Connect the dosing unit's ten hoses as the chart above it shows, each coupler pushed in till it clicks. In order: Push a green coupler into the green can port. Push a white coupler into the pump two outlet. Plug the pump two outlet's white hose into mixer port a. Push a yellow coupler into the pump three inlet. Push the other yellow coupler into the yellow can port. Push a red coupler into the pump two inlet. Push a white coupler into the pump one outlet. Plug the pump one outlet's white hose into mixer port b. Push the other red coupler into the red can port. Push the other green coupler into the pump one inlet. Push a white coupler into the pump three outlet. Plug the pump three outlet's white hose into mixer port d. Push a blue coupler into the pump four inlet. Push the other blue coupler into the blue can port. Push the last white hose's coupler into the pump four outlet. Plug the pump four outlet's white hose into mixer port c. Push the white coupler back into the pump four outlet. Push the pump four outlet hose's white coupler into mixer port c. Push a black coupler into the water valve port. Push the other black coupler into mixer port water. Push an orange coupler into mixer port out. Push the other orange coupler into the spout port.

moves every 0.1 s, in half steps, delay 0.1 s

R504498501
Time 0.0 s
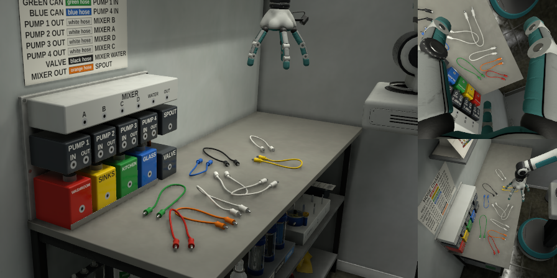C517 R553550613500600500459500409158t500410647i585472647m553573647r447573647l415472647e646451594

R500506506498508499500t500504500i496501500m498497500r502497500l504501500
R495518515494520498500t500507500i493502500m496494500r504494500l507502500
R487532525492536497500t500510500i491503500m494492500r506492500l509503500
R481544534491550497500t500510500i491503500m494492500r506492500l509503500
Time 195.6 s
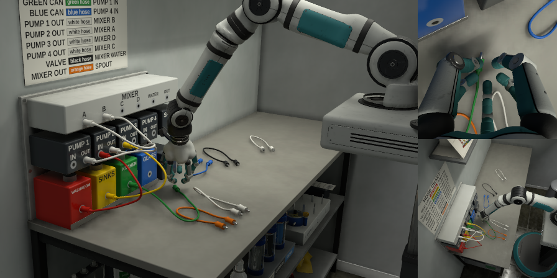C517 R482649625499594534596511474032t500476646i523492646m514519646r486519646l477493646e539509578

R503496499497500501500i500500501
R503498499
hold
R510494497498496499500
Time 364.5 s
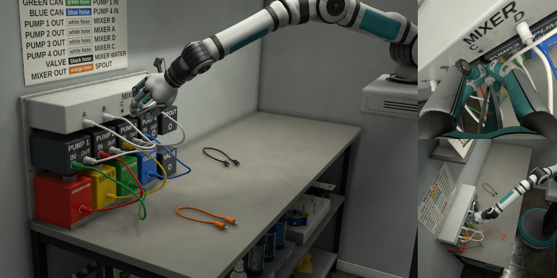C517 R452588594431567529560575471012t500492641i509494645m514504643r506519642l489500645e586509607

hold
R504498499
hold
hold
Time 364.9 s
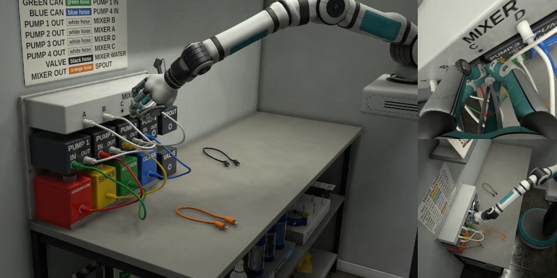C517 R452588594431566529559575471012t500492641i509494645m514504643r506519642l489500645e586510607

hold
hold
R501498503504502506500
R501500503509504510500
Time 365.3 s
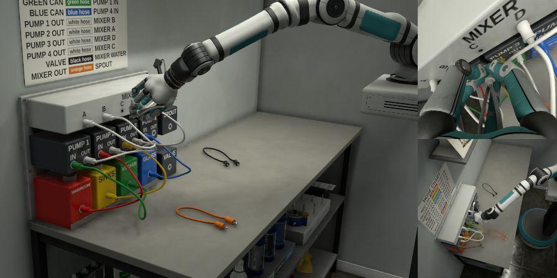C517 R452588594430566529559575471012t500492641i509494645m514504643r506519642l489500645e586510607

R502500501512504513500
R502498501513504516500
R502500501511504517500
R501500503511504517500
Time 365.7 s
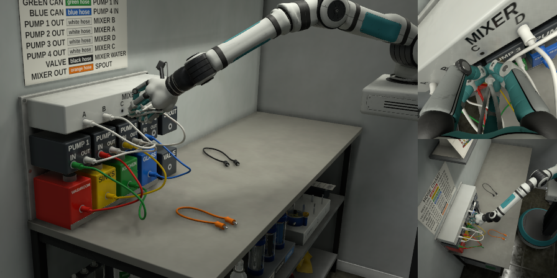C517 R451588594425555537550583477012t500492641i509494645m514504643r506519642l489500645e586512605

R501500503511502517500
R501498503510500519500
R501500503508500518500
R503500503508498518500
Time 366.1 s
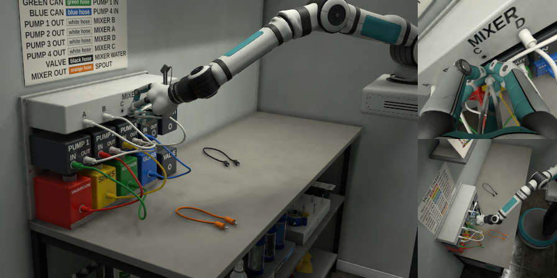C517 R450589595420542542539591483012t500492641i509494645m514504643r506519642l489500645e586515603

R501500503508496518500
R501498503506496519500
R503500503505496517500
R501500503503496514500
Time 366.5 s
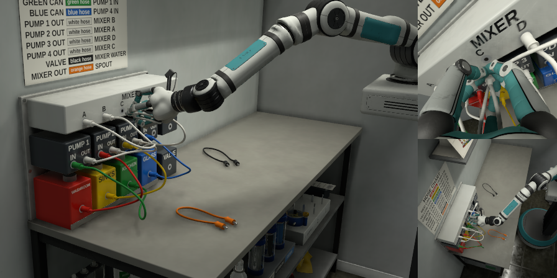C517 R450589595414529542527596489012t500492641i509494645m514504643r506519642l489500645e586517602

R501500503503496510500
hold
R504496501
hold
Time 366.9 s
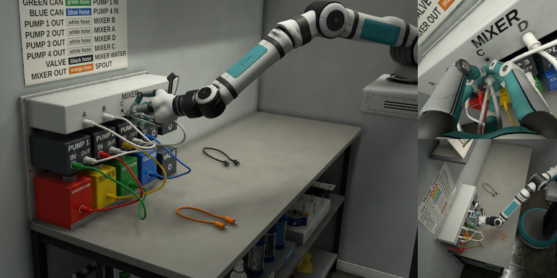C517 R449589595412524540522597491012t500492641i509494645m514504643r506519642l489500645e585519602

hold
hold
Rt500512492i471513476m477484481r503470482l529506477
R501496504t500514490i469513472m476482478r504468479l532506474
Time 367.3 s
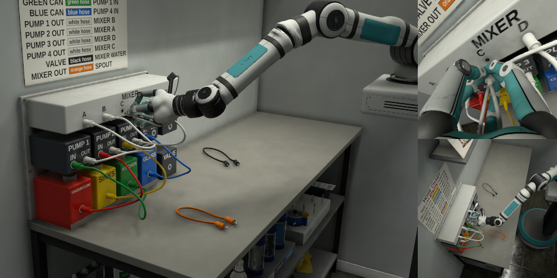C517 R449589595412524540522597491012t500492641i509494645m514504643r506519642l489500645e585519602

R495494507499500502500t500515489i468513471m475481477r505467478l532506473
R495494509
R493496506
R493496506
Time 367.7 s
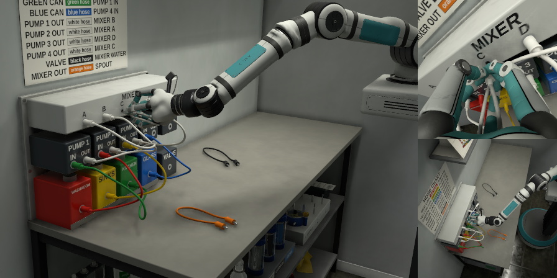C517 R448589596412523540521597491012t500493641i509494645m514504643r506518642l489500645e585520603

R495498507i468514471
R493496508
R490496509
R488498510
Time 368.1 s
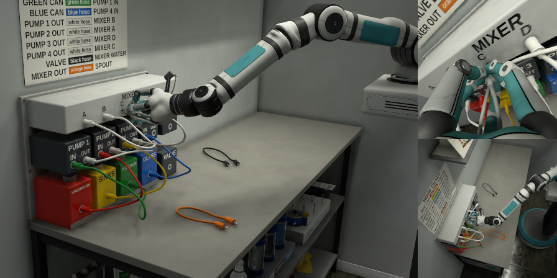C517 R447588596412523540521597491012t500493641i509494645m514503643r507519641l489500644e584521603

R485498512r503467479
R482498515
R479498516
R477498517
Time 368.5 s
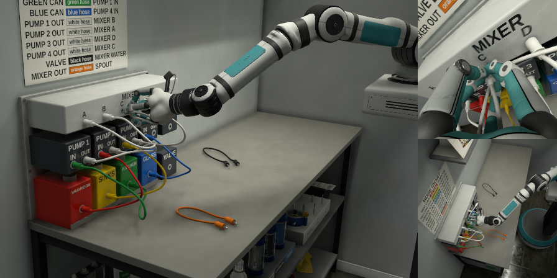C517 R447588597412523540522597491012t500493641i509494645m515503643r508519640l490500644e584522603

R473498520
R471498521r502468481
R496504505500500500500
R500506506
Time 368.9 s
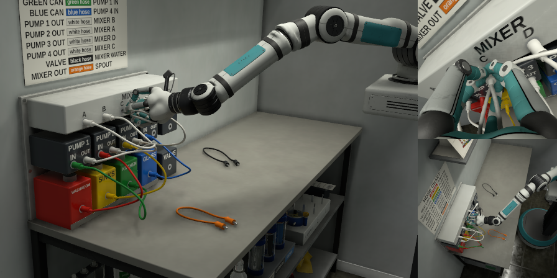C517 R447588597412524540522597491013t500493641i509494645m515502642r510518639l490502643e584523603

Rl531504475
hold
hold
hold
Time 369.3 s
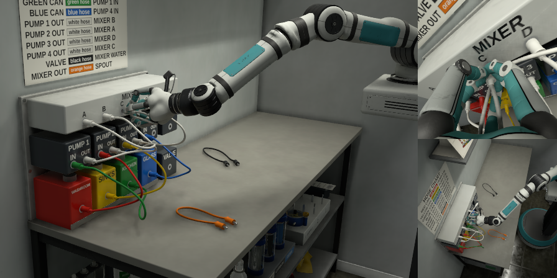C517 R447588597412523541522597491013t500493641i509493645m515502642r510519640l490502643e584521603

R502504505501498503500t500514490i469514472m475484478r500468482l530504476
R511504500t500512491i470514474m476485480r499470484l529503478
R516502497500500500500t500512492i471513476m476486482r499470485l528503479
R517498495t500511493i472513477m477487483r498471486l527503480
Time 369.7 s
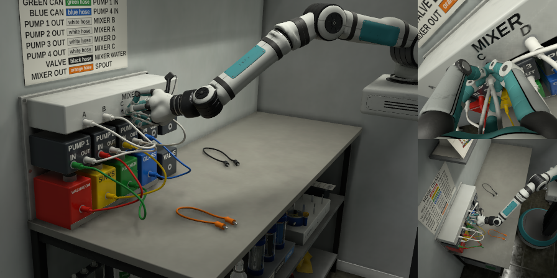C517 R448589596411522540521597491013t500493641i509493646m515502642r509519640l490501644e584521603

R512494496i473513477
Rt500511493r499472486l526504480
Ri473513478m478488484r499472486l526504481
R504498501
